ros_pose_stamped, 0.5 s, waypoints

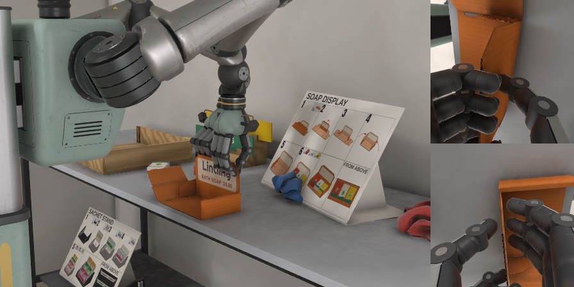R 479 -51 108, 0 0 -100, -100 3 0, 8, tips 0 -14 145, 23 14 146, 0 12 147, -23 13 147. L 493 54 96, -35 0 -94, 94 0 -35, 0, tips 0 0 145, 23 -11 108, 0 -11 108, -23 -11 108. Base. Camera -469 -1183 453, 61 77 -19, 79 -62 0
right_pose: {position: {x: 0.4789, y: -0.0506, z: 0.1081}, orientation: {x: 0.696, y: -0.718, z: -0.002, w: 0.001}}
right_gripper: {position: 0.0083}
right_thumb: {thumb_x: 0.0000, thumb_y: -0.0143, thumb_z: 0.1450}
right_index: {index_x: 0.0230, index_y: 0.0140, index_z: 0.1464}
right_middle: {middle_x: 0.0000, middle_y: 0.0117, middle_z: 0.1470}
right_ring: {ring_x: -0.0230, ring_y: 0.0126, ring_z: 0.1465}
left_pose: {position: {x: 0.4932, y: 0.0542, z: 0.0962}, orientation: {x: -0.695, y: -0.697, z: 0.124, w: 0.125}}
left_gripper: {position: 0.0000}
left_thumb: {thumb_x: 0.0000, thumb_y: 0.0001, thumb_z: 0.1449}
left_index: {index_x: 0.0230, index_y: -0.0111, index_z: 0.1082}
left_middle: {middle_x: 0.0000, middle_y: -0.0111, middle_z: 0.1082}
left_ring: {ring_x: -0.0230, ring_y: -0.0111, ring_z: 0.1080}
base: {forward: 0.0000, left: 0.0000, turn_left: 0.000}

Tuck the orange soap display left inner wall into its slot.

right_pose: {position: {x: 0.4794, y: -0.0504, z: 0.1036}, orientation: {x: 0.695, y: -0.719, z: -0.002, w: 0.001}}
right_gripper: {position: 0.0000}
right_thumb: {thumb_x: 0.0000, thumb_y: -0.0081, thumb_z: 0.1445}
right_index: {index_x: 0.0230, index_y: 0.0058, index_z: 0.1464}
right_middle: {middle_x: 0.0000, middle_y: 0.0060, middle_z: 0.1463}
right_ring: {ring_x: -0.0230, ring_y: 0.0049, ring_z: 0.1465}
left_pose: {position: {x: 0.4937, y: 0.0571, z: 0.0985}, orientation: {x: -0.695, y: -0.697, z: 0.122, w: 0.126}}
left_thumb: {thumb_x: 0.0000, thumb_y: -0.0017, thumb_z: 0.1446}
left_index: {index_x: 0.0230, index_y: -0.0099, index_z: 0.1085}
left_middle: {middle_x: 0.0000, middle_y: -0.0101, middle_z: 0.1085}
left_ring: {ring_x: -0.0230, ring_y: -0.0101, ring_z: 0.1083}
base: {forward: 0.0002, left: 0.0003, turn_left: 0.000}
